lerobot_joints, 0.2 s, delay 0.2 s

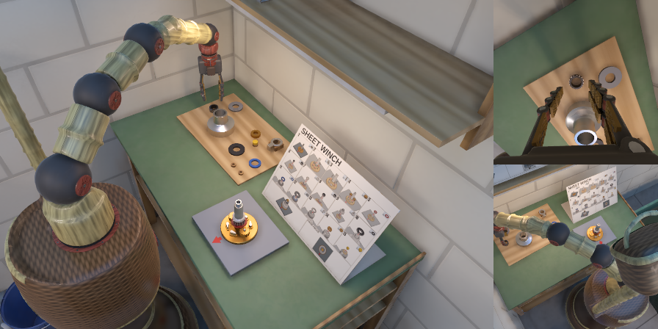R joints -40 56 15 47 0 62 149, 649 509 93, 0 -1 -100, 95 -33 0, 57. Torso joints 228. Base. Camera 128 -777 1104, 33 61 -72, 88 -47 0
{"j1.pos": -39.5, "j2.pos": 56.1, "j3.pos": 15.4, "j4.pos": 46.6, "j5.pos": -0.4, "j6.pos": 61.9, "j7.pos": 148.8, "grip.pos": 43, "t1.pos": 228.0, "forward.pos": 0.0, "left.pos": 0.0, "turn_left.pos": 0.0}

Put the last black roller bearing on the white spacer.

{"j1.pos": -39.5, "j2.pos": 57.3, "j3.pos": 16.1, "j4.pos": 46.4, "j5.pos": -0.2, "j6.pos": 59.5, "j7.pos": 148.7, "grip.pos": 43, "t1.pos": 228.1, "forward.pos": 0.0, "left.pos": 0.0, "turn_left.pos": 0.0}
